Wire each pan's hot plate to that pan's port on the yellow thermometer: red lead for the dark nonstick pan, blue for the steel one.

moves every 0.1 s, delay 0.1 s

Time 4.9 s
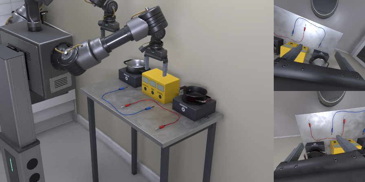C527 R524693686500600500429500570110e516607627 L462679755500600500429500570110e398584748

hold
B505500497
B517500488
B533499476
R505503502 B544499468
L508504503 B549499466
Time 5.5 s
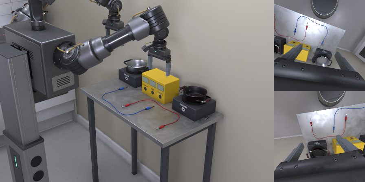C527 R530692685501600500432500574110e520607627 L472678756501600500432500574110e407584752

B548499467
B538499473
B524499483
R492496497 L492496497
R491495497
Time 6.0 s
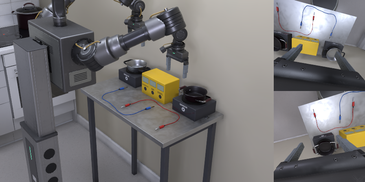C527 R550694685499600500439500580110e532607626 L500680761499600500440500580110e433584763

hold
hold
hold
hold
hold
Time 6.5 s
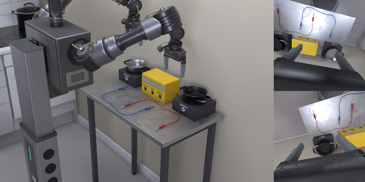C527 R548693684500600500439500579110e532607627 L497679761500600500439500580110e432584763

hold
hold
hold
hold
R500508499499500501460 L501508498499499501460
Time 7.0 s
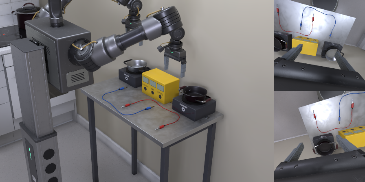C527 R547692684500600500439500579110e532607627 L496679760500600500439500580110e432584763

R497517495498500503460 L499516493498498502460
R492530490496500505460 L495529485497497504460
R487543486495499507460 L492541478496496506460
R485554483493499509500e513528508 L491551473495495507467
R484560481492499510500e513532511 L491557471494494507500e526538513
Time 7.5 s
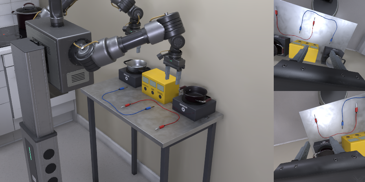C527 R544706680493600494439500579058e535613628 L495691754494600495436500577066e437589764

R484561481492500510500e515542510 L491559471493494507500e526544517
R483560481492500510500e514547509 L490559471493494507500
R482558481493499510500e511545511 L489558470493494507500e524550511
R483556481493499510500 L489558468493494507500e522556511
R486546485494499508500e506537510 L490558469493494506500
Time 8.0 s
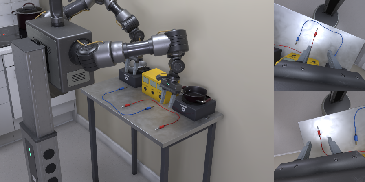C527 R536735671476595481438500578054e542633633 L490720740483597483428499570055e450610770

R490533490496500505500e503532506 L490557471493494506500
R495518495498500503500e502519501 L491551474493494505500
R498507497e501509500 L492542477494495504500e508548505
L494528484496497503500e505536503
L497515492e502521503
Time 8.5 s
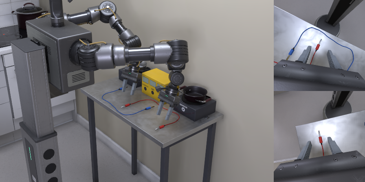C527 R533747667469592476437500578054e544646636 L486745726476592470422500563055e458637772

Le501507499
hold
hold
hold
hold
hold
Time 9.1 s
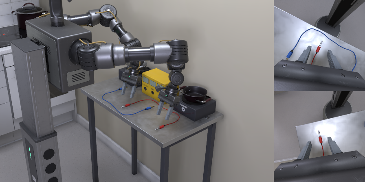C527 R533747667469592476437500578054e544646636 L486747725476592470422500562055e458642772

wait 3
R500504500500500500477 L500504501500500500481
R500510500 L500509501
R500519500 L500519501
R501526501 L500527501
R501530501500500499500 L500530501499501500500
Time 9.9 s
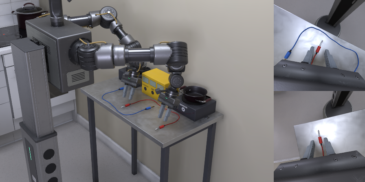C527 R533752667469592476437500578031e544648637 L486752726475592470422500562036e459645772

R501528501500500499500e499525503 L501527500
R500520501e499521501 L500520500
R500512500 L500512500
L500505501
hold
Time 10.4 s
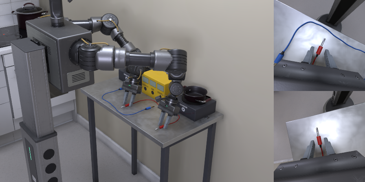C527 R533763667470592475438500578031e543658639 L486762726475592469422500563036e460654770

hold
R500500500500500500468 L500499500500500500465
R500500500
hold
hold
